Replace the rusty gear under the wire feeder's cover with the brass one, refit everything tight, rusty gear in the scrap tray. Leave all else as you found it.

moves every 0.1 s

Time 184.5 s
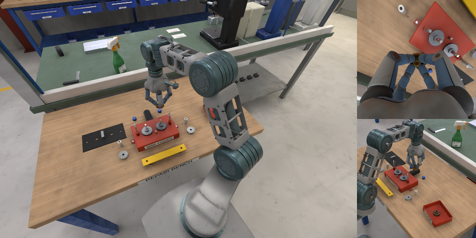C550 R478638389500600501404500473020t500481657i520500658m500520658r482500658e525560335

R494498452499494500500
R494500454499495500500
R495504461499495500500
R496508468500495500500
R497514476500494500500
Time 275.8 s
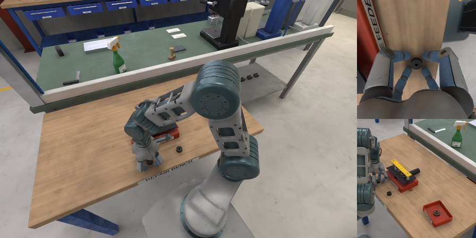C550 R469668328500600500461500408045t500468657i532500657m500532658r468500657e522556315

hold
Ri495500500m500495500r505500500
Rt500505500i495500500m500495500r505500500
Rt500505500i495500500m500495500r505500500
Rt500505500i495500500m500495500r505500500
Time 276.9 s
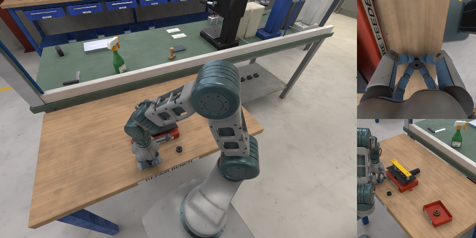C550 R469668328500600500462500408023t500479656i521500657m500521657r479500657e522556315

Rt500522487i466500477
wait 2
R500489500
R500476500500498500500
R500461501500489500500
R499451502500480500500
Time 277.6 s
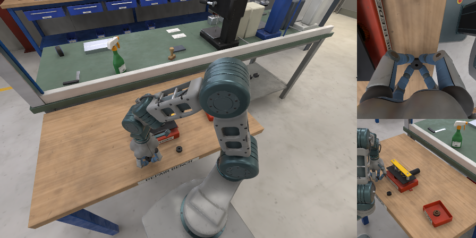C550 R469661328500600500465500407022t500480656i521500657m500521657r479500657e527553314

R499447503500475499500
R498449504500474499500
R496458507500474499500
R495469510500473499500
R491482516500473499500
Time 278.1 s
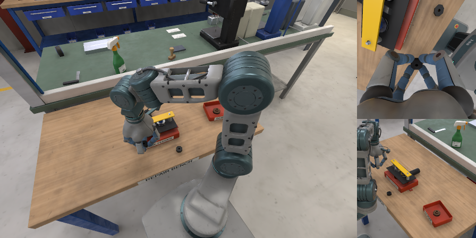C550 R467635331500600500514500401022t500480656i521500657m500521657r479500657e535550313

R487492524500474500500
R481498535500474500500
R476500544500474500500
R475501547500474500500
R477502544501476500500
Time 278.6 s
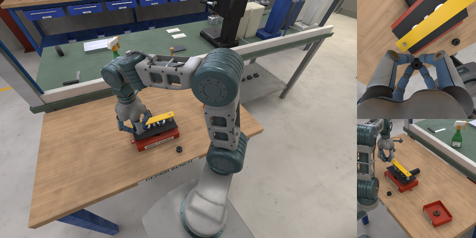C550 R457633350500600499559499419022t500480656i521500657m500521657r479500657e522553322

R484505530501485500500e479511515
R491508516
R497506506
hold
hold
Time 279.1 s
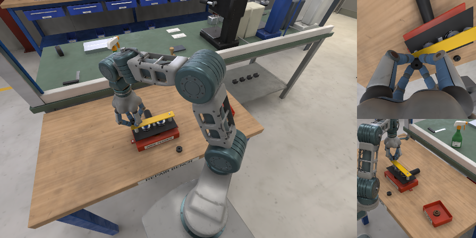C550 R452635359501600500569499428022t500480656i521500657m500521657r479500657e515556326

hold
R500502500t500521488m500465476r534500477
R500504499
R500506499
R500506500
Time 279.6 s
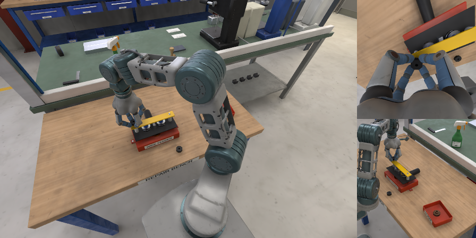C550 R452637359500600500569500427022t500480656i521500657m500521657r479500657e515556326

R500504500
R500502500
hold
hold
R501499500500507500500t500524485i462500472m500461471r538500472
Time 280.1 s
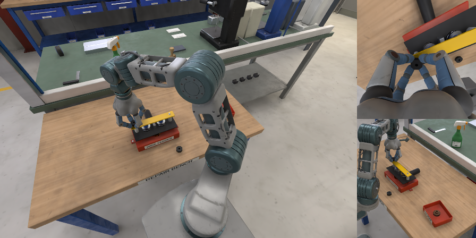C550 R452638359500600500569500427022t500479656i521500657m500521657r479500657e514556326

R501499500500518500500t500527483i459500468m500458467r541500468
R500499500500533500500i458500468r542500467
R500499500500546500500m500457466
R500499500501553500500
R500499500501555500500
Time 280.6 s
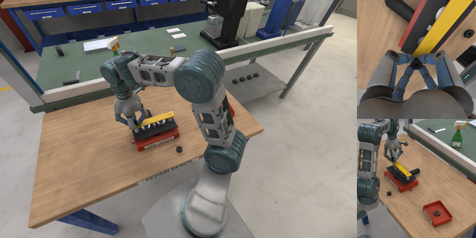C550 R452638359500600500511500401022t500479656i521500657m500521657r480500657e514556327

R500499500500554500500
R500499500500554500500
R500499500500554500500e502503500
R500499500501555500500
R500499500501554500500
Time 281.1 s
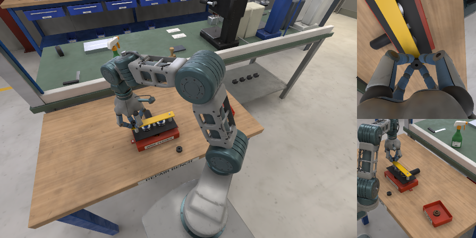C550 R452638359500600500429500430022t500480656i521500657m500521657r480500657e515556327

R500499500500554500500
R500499500500554500500
R500499500500555500500
R500499500500555500500
R500499500500554500500
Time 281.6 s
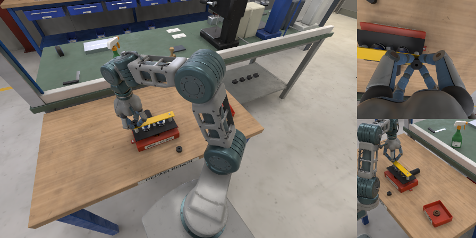C550 R452639359500600500405500532022t500479656i521500657m500521657r480500657e514556326

R501499500500554500500
R501499501500554500500e502503500
R501499501499554500500
R501499500500554500500
R501499500500555500500
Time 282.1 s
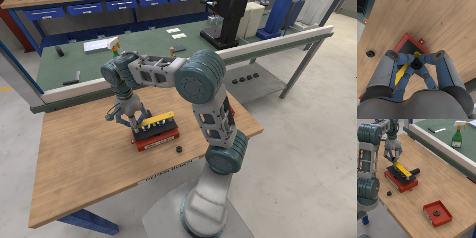C550 R452639359500600500475500597022t500479656i521500657m500521657r480500657e515556326

R501499500500555500500
R501499500499554500500
R501499500500554500500
R501499500500554500500
R501499500500554500500
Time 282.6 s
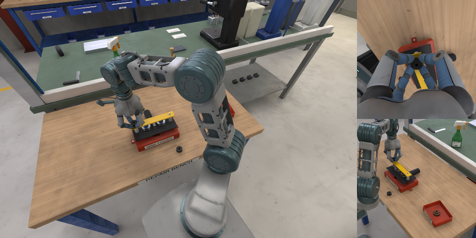C550 R452639359500600500568500573022t500479656i521500657m500521657r480500657e514555327

R501499500500554500500
R501499500500555500500e502503500
R501499500500555501500
R501499500500551501500t500521488i466500477m500466476r534500477
R501499500500536500500t500507497i487500494m500487494r513500494
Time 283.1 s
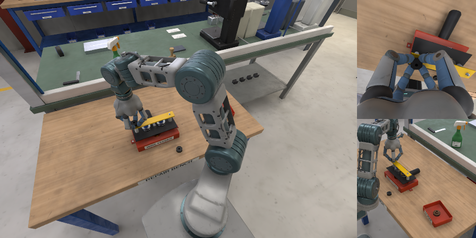C550 R452639359500600500600500493022t500479656i521500657m500521657r480500657e515556327

R501499500500518500500t500499500i501500500m500501500r499500500
R501499500500499500500t500497500i503500500m500503500r497500500
R501500500500484500500t500496500i505500500m500505500r495500500
R500500500500467500500t500491500i509500500m500509500r491500500
R500500499500453500500t500491500r491500500
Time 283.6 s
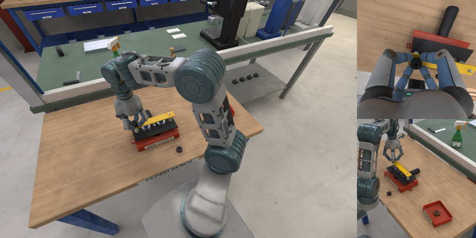C550 R453639359500600500600500493034t500474657i526500657m500526657r474500657e514556327

R500500499500446500500t500495501i505500500r495500500
R500500500500445500500m500502500
R500499500500445500500
R500499500500444500500
R500500500500444500500
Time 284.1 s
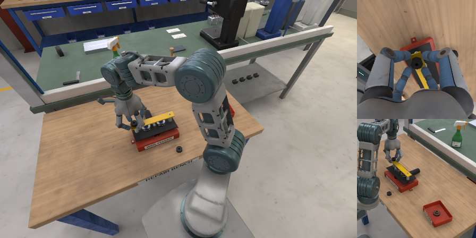C550 R452638359500600500567500574044t500468658i531500657m500531658r468500657e515555326

R500500500500445500500e500505501
R500500500500445500500
R500500500500445500500
R499500500500445500500
R500500500500445500500
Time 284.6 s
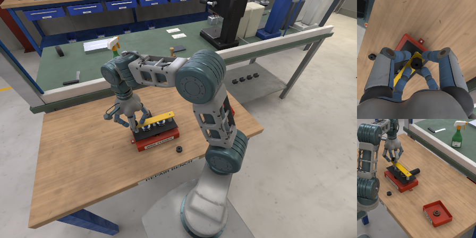C550 R452638359500600500462500593044t500468658i531500657m500531658r468500657e515556326

R501499500500445500500
R500499500500445500500
R499500500500445500500
R500500500501445500500
R500499500501445500500
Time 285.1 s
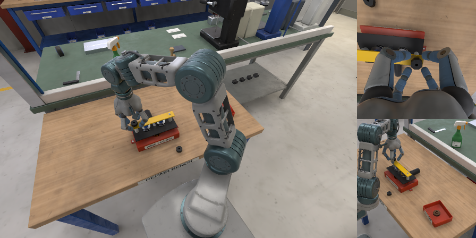C550 R452638359500600500401500517044t500468658i531500657m500531658r468500657e515556327

R500499500500445499500
R500500500500445499500
R500500500500445500500e501504500
R500500500500445500500
R500500500500445500500
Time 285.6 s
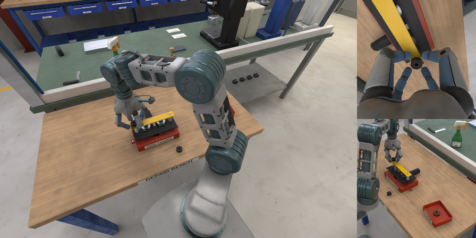C550 R452638359500600500427500432044t500468658i531500657m500531658r468500657e515556327

R499500500500445500500
R500500500500445500500t500505500i495500500m500495500r505500500
R501499500500445500500
R500500500500448500500t500506500m500495500
R500500500500463500500t500506500i495500500m500495500r505500500
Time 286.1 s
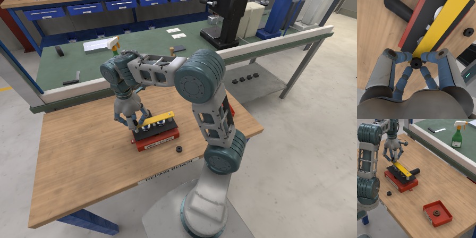C550 R452638359500600500527500404035t500473658i527500657m500527658r473500657e514556327

R500500500500481500500t500506500i495500500m500495500r505500500
R500499500500493501500t500506500m500495500r505500500
Rt500500499i495500500m500495500r505500500
Ri495500500m500499500r501500500
Rt500508497i492500497m500491496r508500496
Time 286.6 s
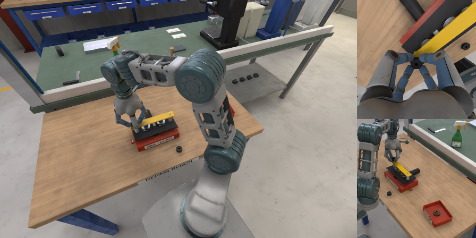C550 R452638359500600500544500410027t500476658i522500658m500523658r477500658e515556327

R500500500500501500500t500520491i477500486m500475486r525500486
R500500500500508500500t500526486i467500478m500466478r534500478
R500500500500517500500t500524487r533500479
R500499500500533500500i469500480
R500499500500547500500r532500480
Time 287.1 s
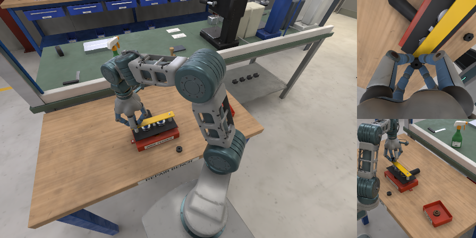C550 R452638359500600500519500402023t500479657i520500657m500521657r479500657e515556327

R500499500500554500500t500526485i465500476m500463475r536500476e499503501
R500499500500555499500t500528483i461500472m500460471r540500472
R500499500500556500500t500531480i458500467m500457466r543500467
R500499500500556500500
R500499500500555500500m500457467r542500468
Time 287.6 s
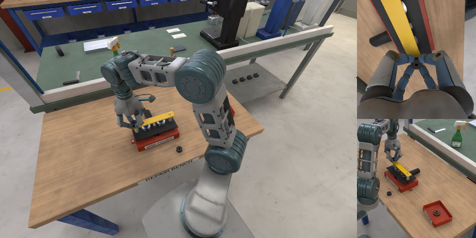C550 R452638359500600500427500432022t500480657i520500657m500521657r479500657e515556326

R500499500500555500500
R500499500500555500500
R500499500500555500500e499503501
R500499500500555500500
R500499500500556500500
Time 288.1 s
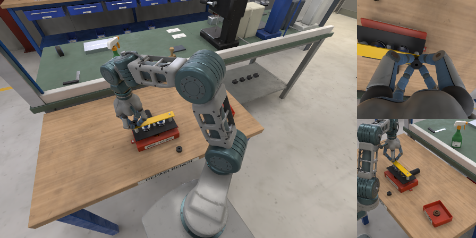C550 R452638359500600500403500526022t500480657i520500657m500521657r479500657e514556326

R500499501500556500500
R501499501500555500500
R501499501500555501500
R501499501500555500500
R501499500500555500500
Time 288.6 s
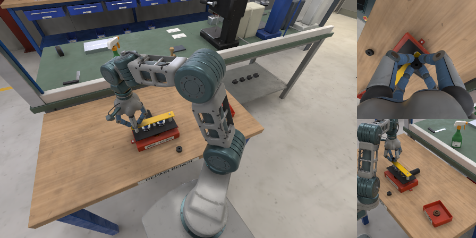C550 R452638359500600500471500596022t500480657i520500657m500521657r479500657e514555327

R501499500500556500500
R501499500500556500500e502503500
R501499500500555500500
R501499500500555501500
R501499500500555500500
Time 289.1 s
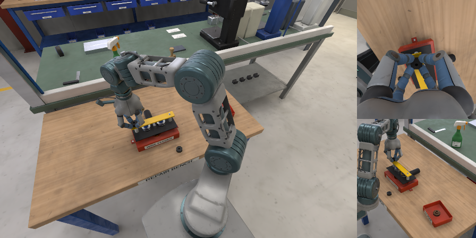C550 R452638359500600500558500581022t500480657i520500657m500521657r479500657e514556327

R501499500500555500500t500530482
R501499500500556500500
R501499500500556500500
R501499500500552500500t500523487i466500477m500465477r534500478
R501499500500536500500t500508496i487500494m500487494r513500494
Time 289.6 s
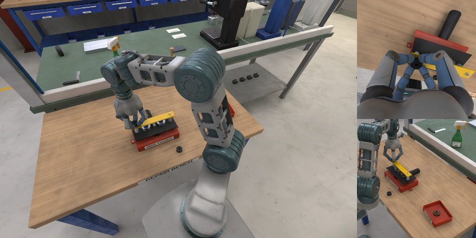C550 R452638359500600500599500484022t500480657i520500657m500521657r479500657e514555327

R501499500500518500500t500499500i501500500m500501500r499500500
R500499500500500500500t500497500i503500500m500503500r497500500
R500500499500485500500t500496500i505500500m500505500r495500500
R500500499500466500500t500491500i509500500m500509500r491500500
R500500500500452500500t500491500e501503500
